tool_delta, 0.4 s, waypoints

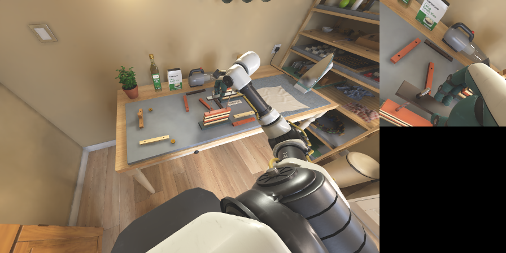R 163 408 549, 1 100 -2, -29 2 96, 17, tips 15 30 124, 23 62 125, 6 63 124, -10 43 56, -22 41 51. Base. Head -29 49. Camera 666, 1 78 63, 100 -2 0

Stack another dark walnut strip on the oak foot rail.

R501499554498503500485t503518495i498488496m499493498r500500500l500500500 B500500500
